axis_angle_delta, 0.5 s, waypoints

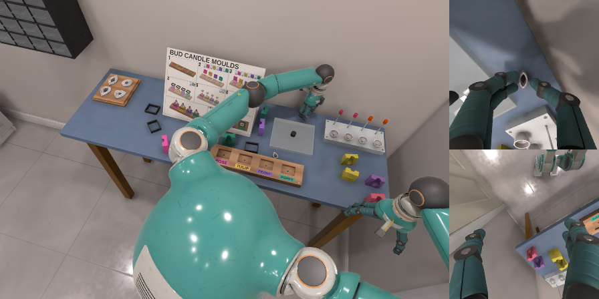R 332 -280 211, 0 0 -100, 0 100 0, 126, tips 0 -75 146, 12 74 147, -12 74 147. L 693 170 29, 1 0 -100, 100 -5 1, 18, tips 0 18 145, 12 -17 147, -12 -17 147. Base. Camera -136 -160 929, 39 40 -83, 75 -67 3

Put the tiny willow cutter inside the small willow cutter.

right position: 0.0 0.0 0.0
left position: 0.0 0.0 -1.0; rotation: -0.04 -0.99 0.11 0.1; gripper: 1.9; thumb: 0.0 0.0 0.0; index: 0.0 0.0 0.0; middle: 0.0 0.0 0.0
base: 0.0 0.0 0.0
